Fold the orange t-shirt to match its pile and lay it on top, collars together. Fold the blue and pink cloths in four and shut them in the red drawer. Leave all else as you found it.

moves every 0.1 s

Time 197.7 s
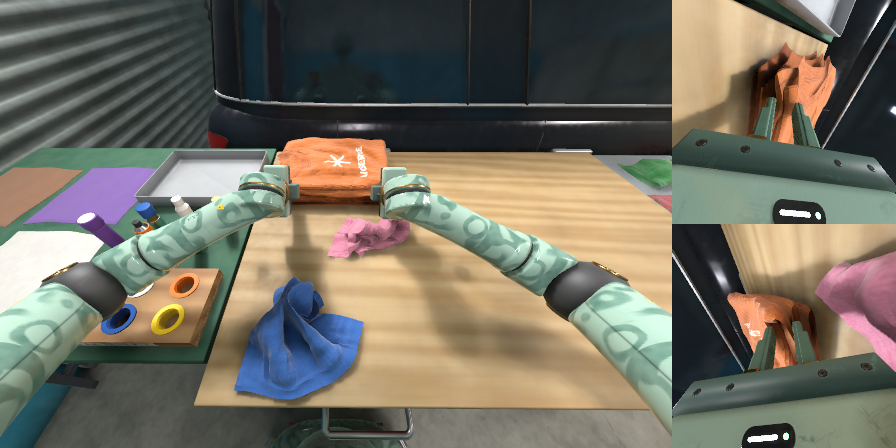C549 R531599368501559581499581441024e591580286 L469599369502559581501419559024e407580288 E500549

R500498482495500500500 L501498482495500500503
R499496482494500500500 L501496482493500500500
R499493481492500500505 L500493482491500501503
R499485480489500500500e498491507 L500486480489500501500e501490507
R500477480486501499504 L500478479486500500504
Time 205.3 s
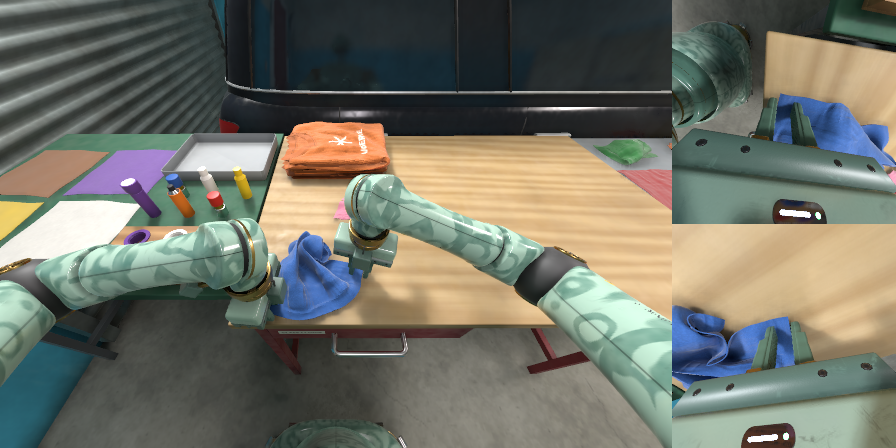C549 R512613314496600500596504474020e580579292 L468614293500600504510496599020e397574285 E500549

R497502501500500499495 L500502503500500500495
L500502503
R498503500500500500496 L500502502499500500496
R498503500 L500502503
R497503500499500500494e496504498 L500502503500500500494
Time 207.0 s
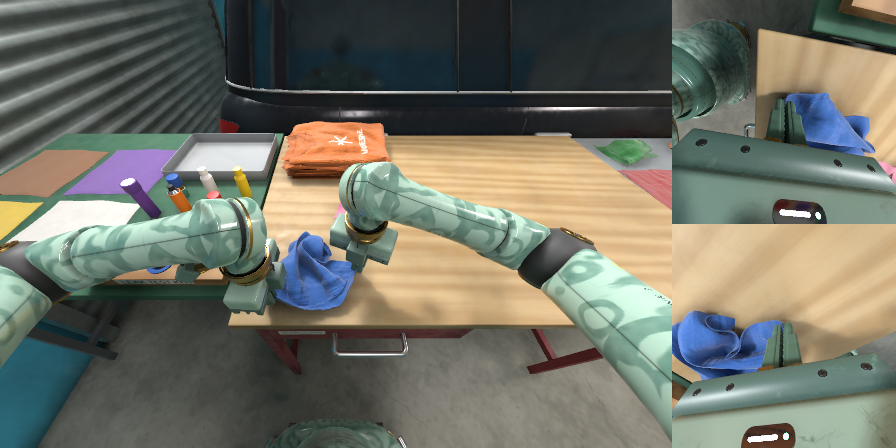C549 R511606313498600503591503459002e580571296 L468607296500600503508496600003e397567289 E500549

R506479497501512499500 L501478503500498500500
R506477496501513499500e507477506 L501477502501498500500e502482508
R507475495502514500500 L501476502502499500500e502482507
R508475495502515501500 L500475502502499500500e501479507
R509475495502515501500 L500474503502499500500e501477507
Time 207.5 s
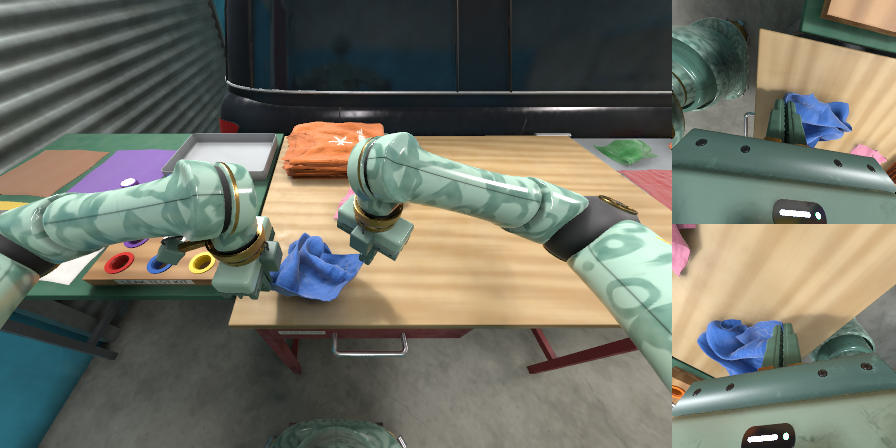C549 R515594311500600506578504438002e585558299 L469595298500600506505494600003e398557293 E500549

R509474495502515501500 L501474503502499500500
R509474495502515501500 L501474503502499500500
R509474494502515502500 L500474503502498500500
R509474494502515502500 L500474503503498500500
R509474495502515501500 L500474503
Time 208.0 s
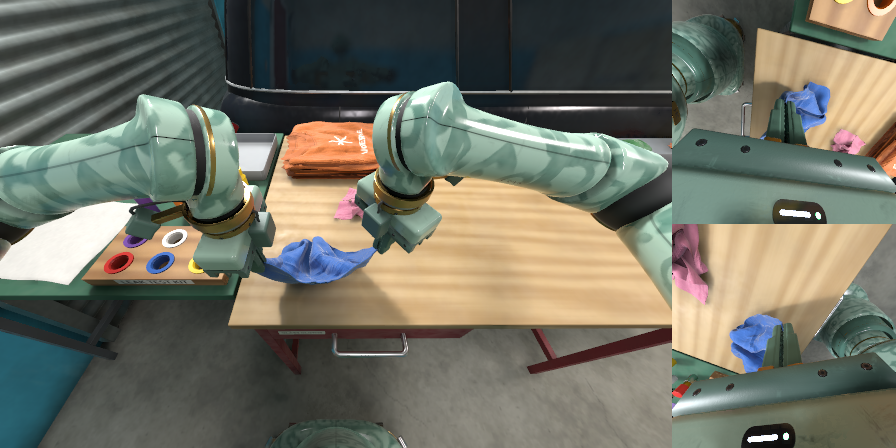C549 R519581308499599511558509419002e591543299 L469581299500599510502490599003e398544295 E500549

R509474495502515501500 L501474503502499500500
R508474495502515501500 L501474503502499500500e502481501
R508472495502515501500 L501473503503499500500
R507470496503513502500e507473493 L500471503504499500500
R506469496504511502500e506476493 L500469502504500500500
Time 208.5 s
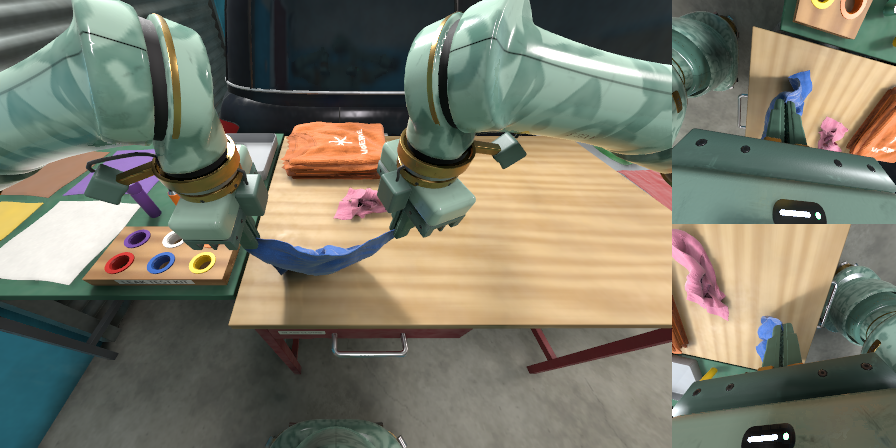C549 R524567306500599515535514407002e595527296 L469567301500599515501485599003e399532296 E500549

R506468497504510502500 L501468502504500500500e500466494
R506467497504510502500 L501467502505500500500
R506467497505510502500 L501466502505500500500
R505467497505510503500 L501466502505500500500
R505467498504510503500 L501467503505500500500e500471489
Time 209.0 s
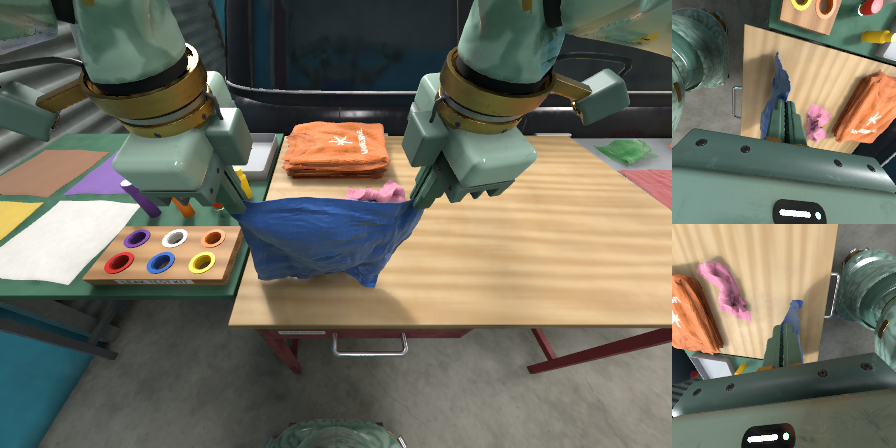C549 R527550305499597524516524404002e598513290 L469549303500597523501477597003e399516292 E500549

R505466498504510502500 L501467503505500500500e500470487
R506466497505510502500 L500466502505500500500e500476489
R505469497505510502500 L500468502505500500500e502478489
R503480498 L501480501e501485492
R501493499501502500500
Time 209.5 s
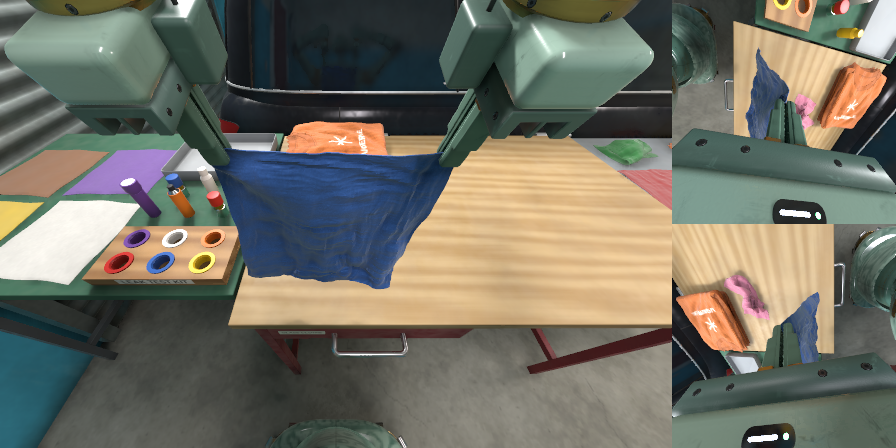C549 R529534304500595531500531405002e599501283 L470534304500595531501469595003e400503287 E500549

hold
hold
hold
hold
hold
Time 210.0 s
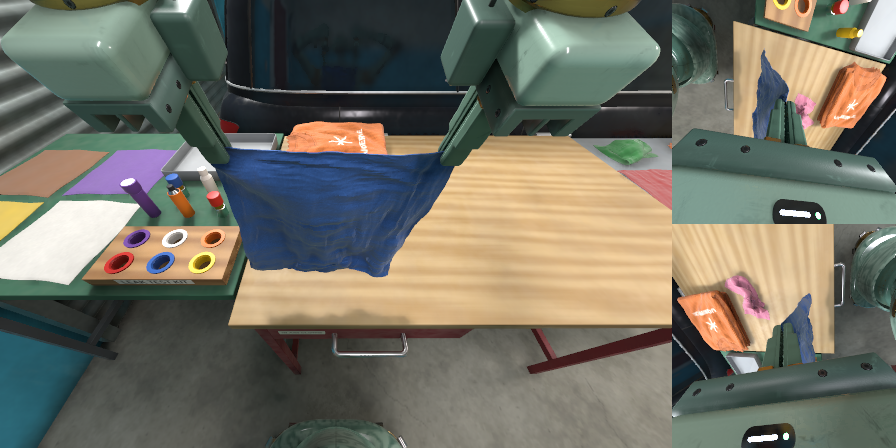C549 R529534304500595531500531405002e599501283 L470534304500595531501469595003e400503286 E500549

R501500500
L500500499
hold
hold
hold
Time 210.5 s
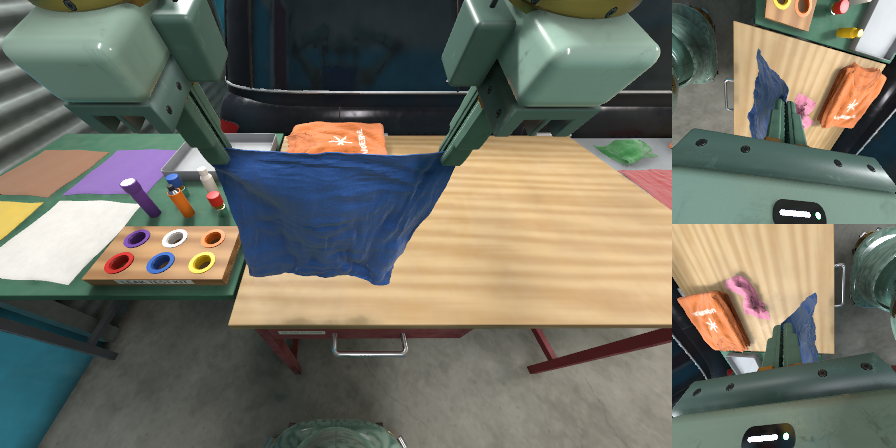C549 R529534304500595531500531405002e599501283 L470534304500595531501469595003e400503286 E500549

hold
hold
hold
hold
hold
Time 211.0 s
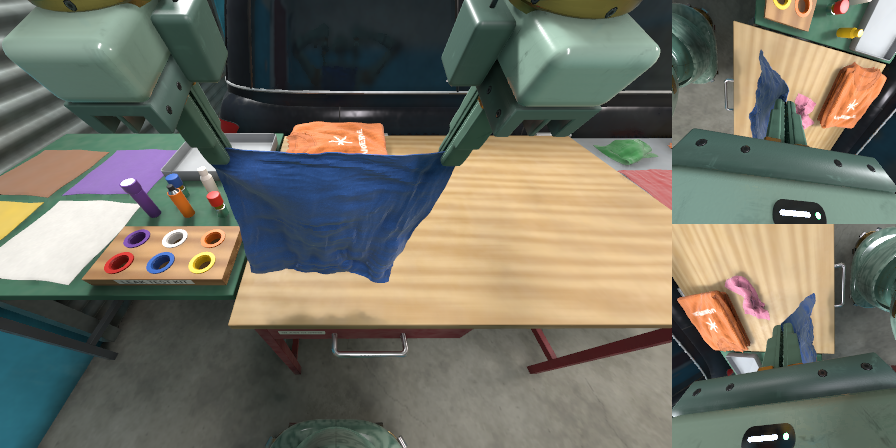C549 R529534304500595531500531405002e599501283 L470534304500595531501469595003e400503286 E500549

hold
hold
hold
hold
hold
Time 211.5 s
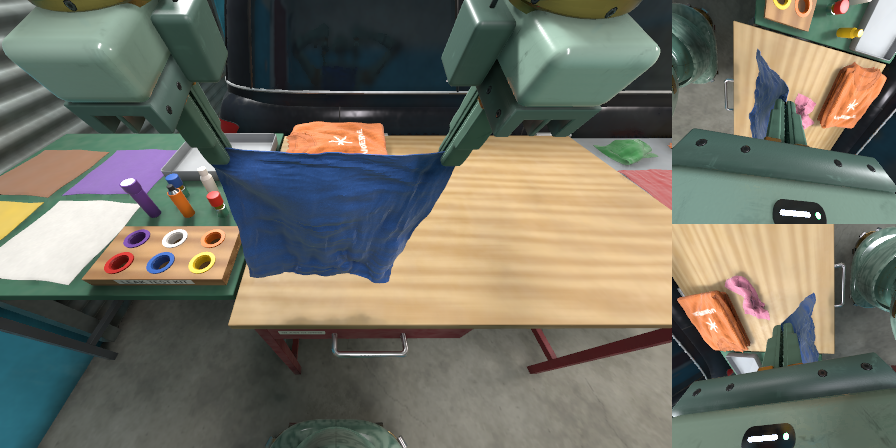C549 R529534304500595531500531405002e599501283 L470534304500595531501469595003e400503286 E500549

hold
hold
hold
hold
hold
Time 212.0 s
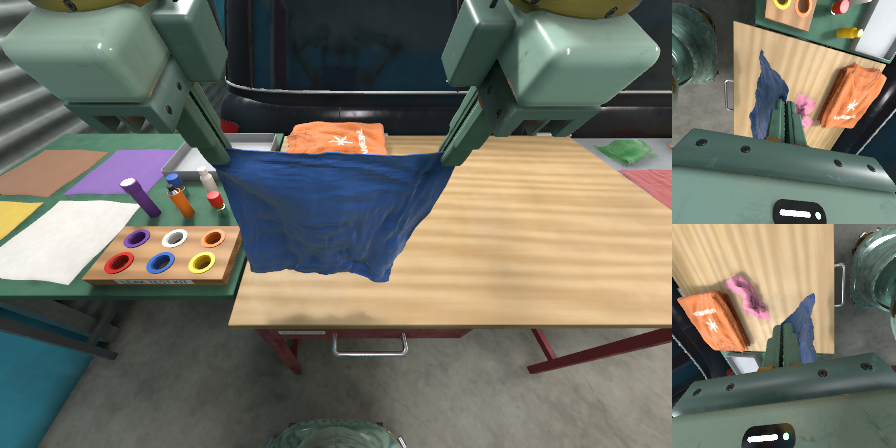C549 R529534304500595531500531405002e599501283 L470534304500595531501469595003e400503286 E500549

R500504501499501500500 L500507501499500500500
R500509503497501500500 L499515503497500500500
R501512504496500500500 L499518504496500500500
R501512504496500500500 L499517505497500500500
R501511503497500500500 L500517503497500500500
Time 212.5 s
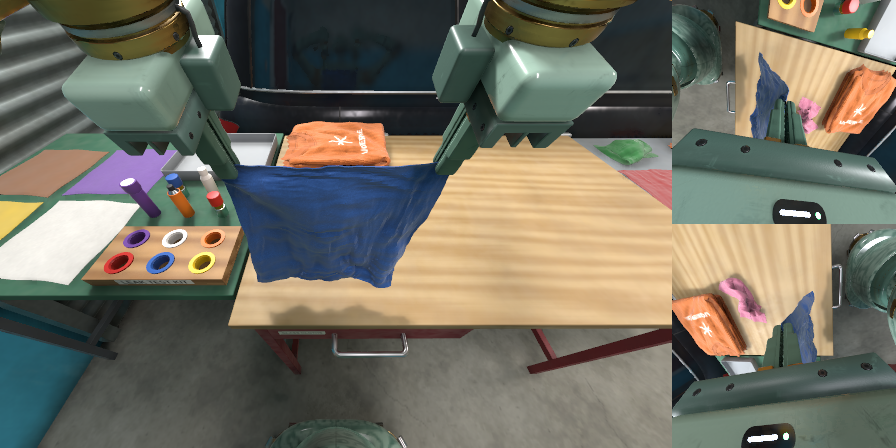C549 R530539305500597526499526403002e599504285 L470541306500596526501474596003e400508289 E500549

R501511503497500500500 L500517503497500500500
R501512504496500500500 L499517504496500500500
R501512504496500500500 L499516504496500500500
R501511504496500500500 L499515504496500500500
R501511504496500500500 L499513504496500500500
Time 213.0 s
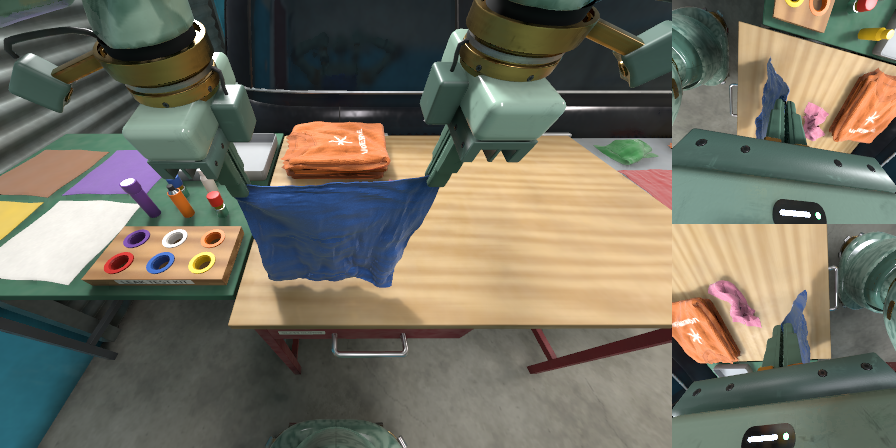C549 R530545308500598519499519402002e600509287 L470550308501598519501481598003e399515292 E500549

R501511505496500500500 L499512505496500501500
R501511506496500500500 L499512506495500501500
R501512508496500500500 L500512509496500500500
R501512511496500499500 L500512511497500500500
R501512513497500499500 L499512513497499500500e503515506
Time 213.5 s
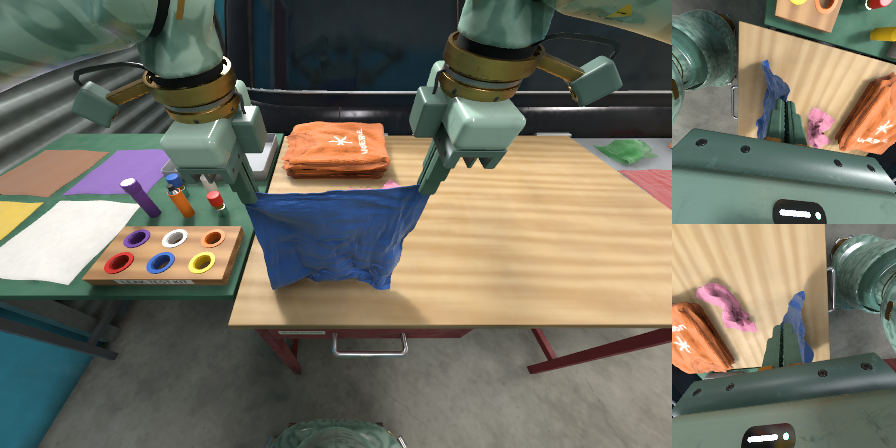C549 R530551311500599512499512401002e599514290 L470556312501599513501487599003e400520294 E500549

R501512514497500500500 L499512513497500500500
R501512514497500500500e497515507 L499513514497500501500
R501512514497500500500 L499513514497500501500
R500512514498500500500 L499512514497500500500
R500512514498500499500 L499512514497500500500
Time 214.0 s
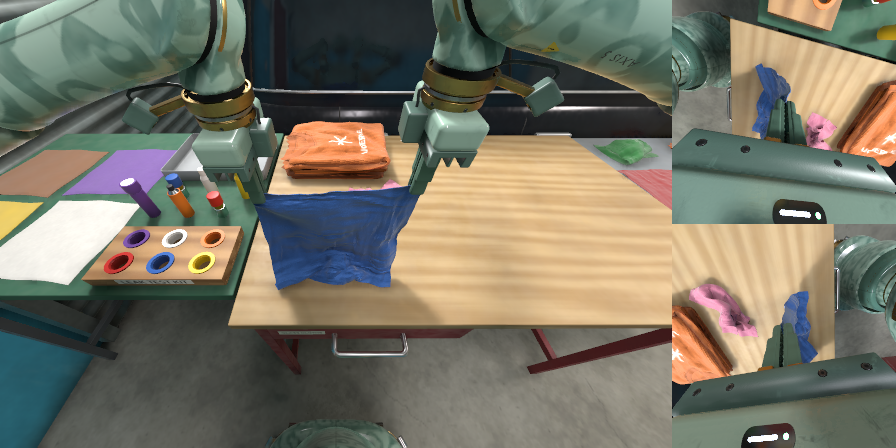C549 R530558319499600506499506400002e597521294 L470563319501600506501494600003e402527297 E500549

R501512514497500499500 L499512515497500501500
R501512515497500500500 L499512515497500501500
R501512515498500500500 L499512515498500500500
R501512514498500500500 L499513514498500500500
R501512514498500500500 L499513514498500500500
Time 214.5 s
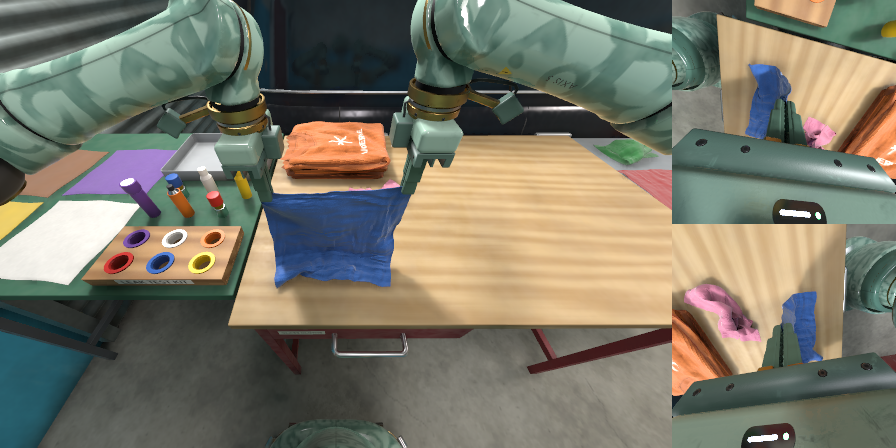C549 R530565327500600500499500400002e594527296 L470570327501600500501500600003e405533299 E500549

R501513515498500500500 L499513515498500501500
R501514515498500499500 L499513516498500501500
R501514515498500499500 L499513515498500500500
R501513515498500500500 L499514515498500500500
R501513515498500500500 L499514515498500501500
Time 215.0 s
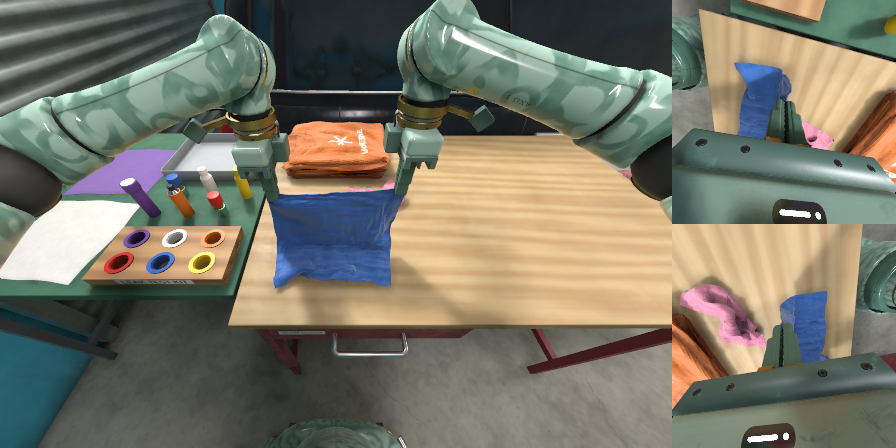C549 R530572335500600495499495400002e591532299 L470577335501600496501504600003e409539301 E500549

R501513515498500500500 L499514515498499501500e510513504
R501513515498500499500 L499513515498499500500e510514503
R501513515498500499500 L499513515498500500500
R501512514 L499512514
R501508508 L499508509499500501500
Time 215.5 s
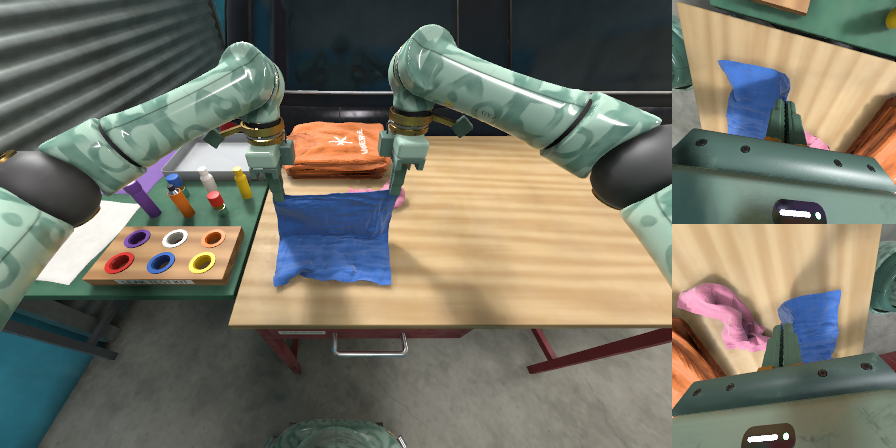C549 R530580342500600491499491400002e585538301 L470585343501600492501508600003e414545303 E500549

R501502503500500500500
L499499500
hold
R501499500
hold
hold
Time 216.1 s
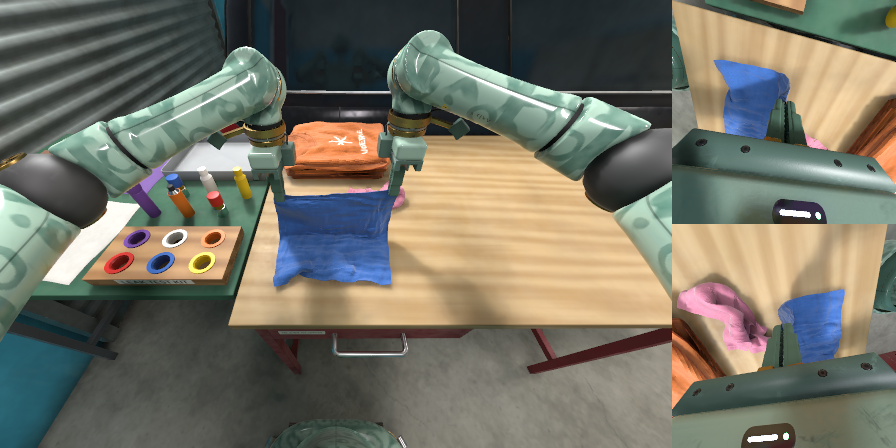C549 R530581343499600491499491400002e585538301 L470586344500600491501509600003e415546303 E500549

R501501496503500499500e504506499 L499500497503500500500
R500504493505500499500 L499502493505500500500
R500506491506500500500 L499503491506500501500
R500506491506500500500 L499504491506500501500
R500508489506500500500 L499506489506500500500
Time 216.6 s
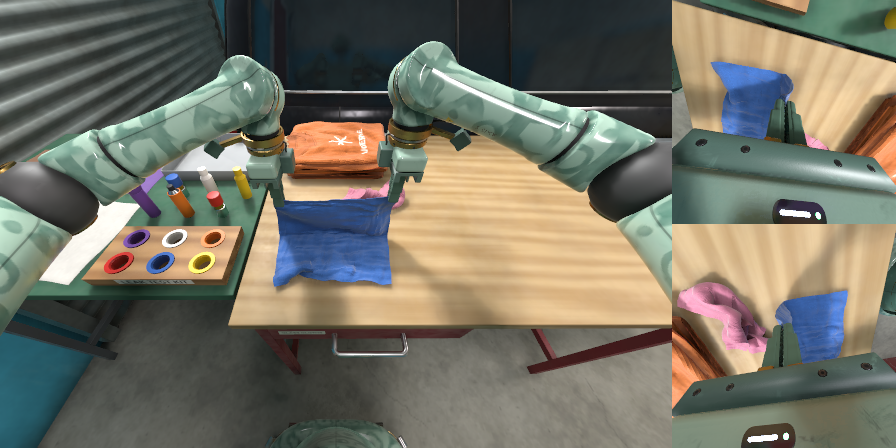C549 R530583340500600499499499400002e589542300 L470587341500600499501501600003e411548301 E500549

R500508488505500500500 L499507488505500500500
R499509487505500500500 L499508487505500500500
R500510486505500500500 L499508487505500501500
R500511486505500500500 L499508487505500501500
R500511486505500500500 L499509486505500500500
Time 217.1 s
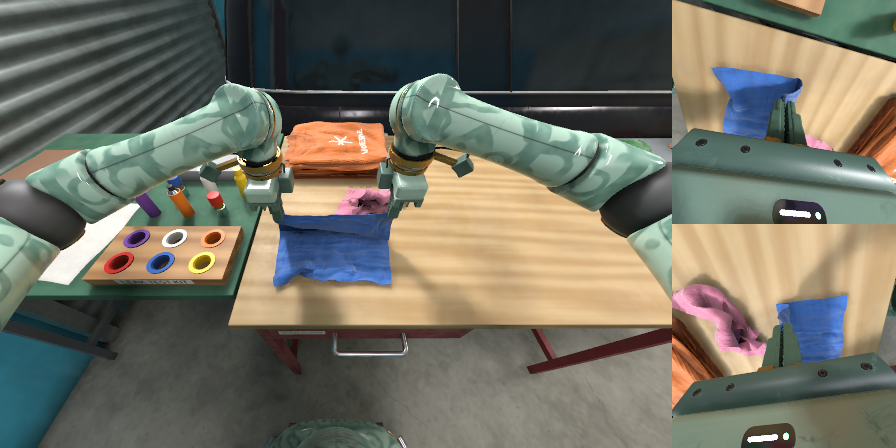C549 R530589334500600508499508400002e594546297 L470592334500600508501492600003e406552298 E500549

R499511486504500500500 L500509486504500500500
R500510486504500500500 L500509486504500500500
R500510486505500500500 L499509487505500500500
R500511486505500500500 L499509487505500500500
R500511486505500500500 L499509487505500501500
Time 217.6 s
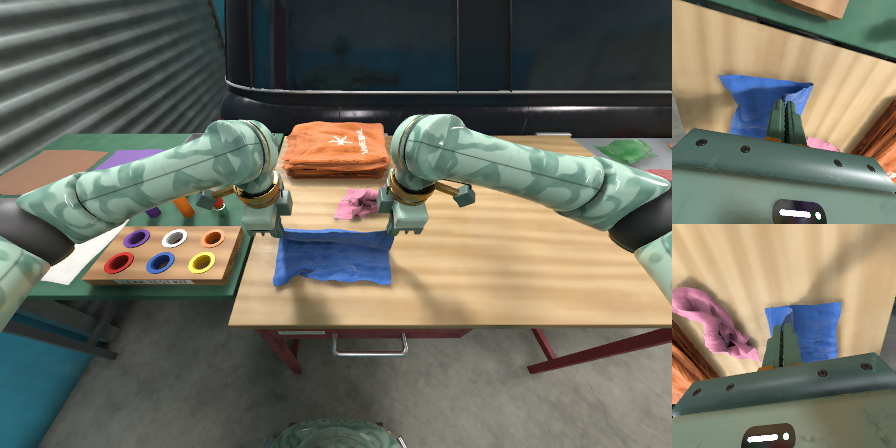C549 R529595327500599517499517401002e598551295 L469597327501599517501483599003e401556295 E500549

R500511487505500500500 L500510487505500501500
R500512487505500499500 L500510486505500500500e495512493
R499512486505500499500 L499510487505500500500
R499511486505500500500 L498510487505500500500
R500511486505500500500 L499511487505500500500
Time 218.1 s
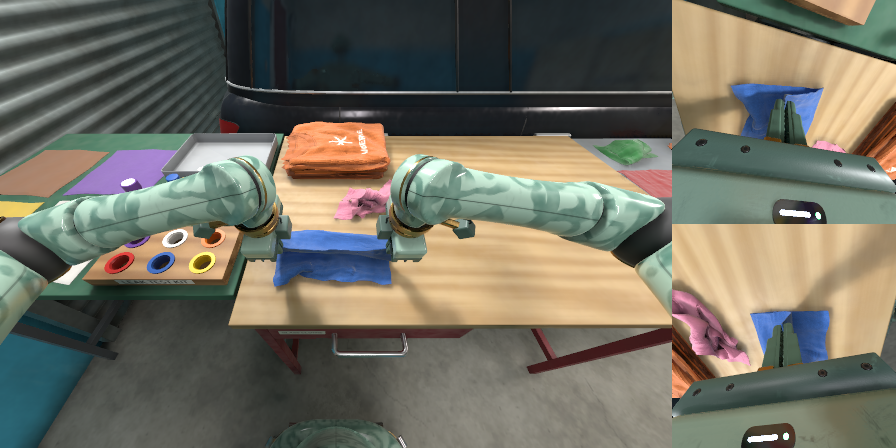C549 R529601320500597526499526403002e600555293 L469602321501597526501474597003e399562292 E500549

R500512487505500500500 L500510488506500500500
R499512487505500500500 L499510488506500501500
R499511488506500500500 L499510489505500501500
R500511489506500500500 L499510490505500500500
R500511490506500500500 L499510491506500500500
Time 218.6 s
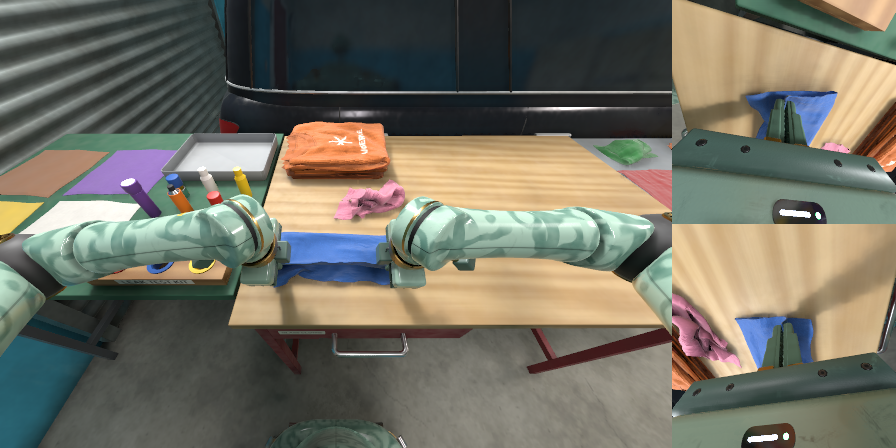C549 R528607314500593536499536407002e601560291 L469608315501594535501465593003e397566289 E500549

R500511491505500500500e500515495 L499510491506500500500
R500506494 L500506494
R500502497501500500500
hold
R500500500
hold
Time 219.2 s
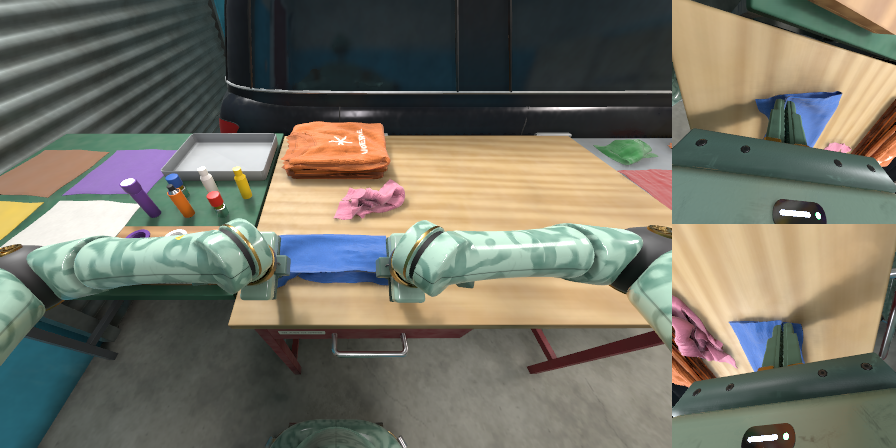C549 R528610311500592540499540408002e601564289 L469611312501592540501460592003e396569287 E500549

R500501497 L500501496
R500502494 L500503493
R501503493 L499503491
R501502494 L499502493
R500501497 L500501496
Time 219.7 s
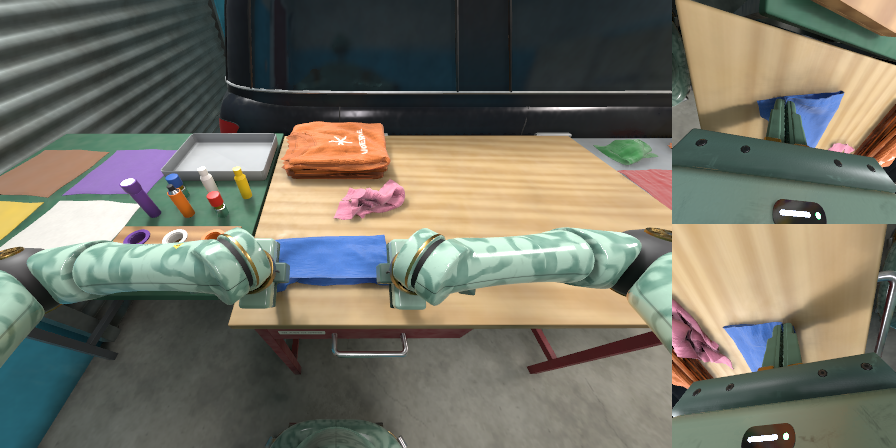C549 R528611309500592540499540409002e601565289 L469612310501591540501460591003e396570287 E500549

R500500499500500500518 L500500498500500500517
R500498499 L500498498
R500496497500500500522 L500496497500500501513
R500493494498500500500 L500493495498500501500
R500489492496500500504 L500489493496500500504
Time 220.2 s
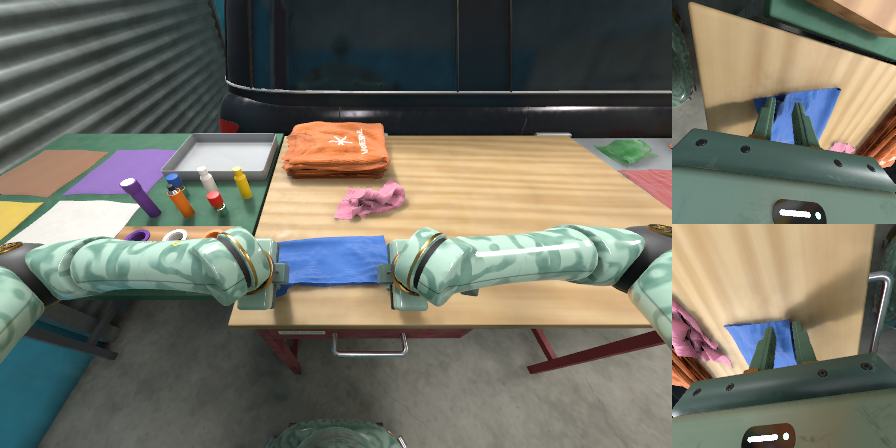C549 R528610307500592539499539408028e601564289 L469610308500592539501461592028e396569288 E500549

R500481493492500500500 L500482492492500499500
R500475494488500499504 L500475493488500500504
R500469497486500499500 L500469497486500500500
R500466500485500500500 L501466501485500500500e503469511
R500467504485500500500 L500466504485499500500e503472509
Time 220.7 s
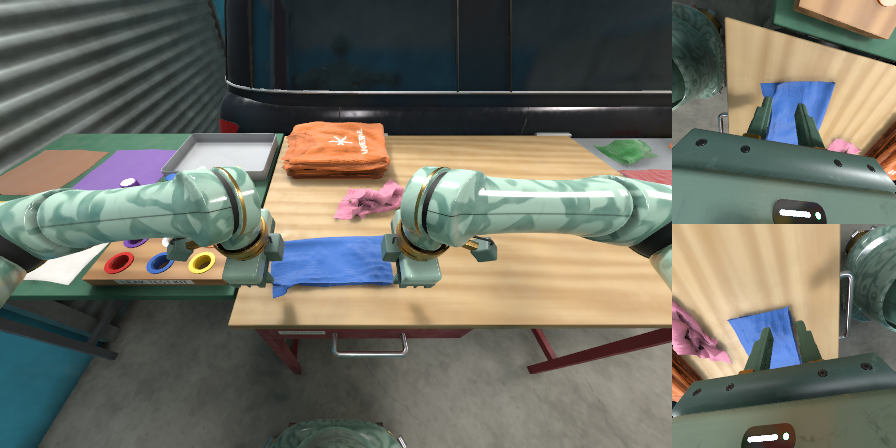C549 R528595306500599517499517401032e601550293 L468595306500598517501483598032e397555293 E500549

R500471506486500500500 L500470506486500500500
R499481505491500500500 L500482504491500500500
L500493501
R500499499
hold
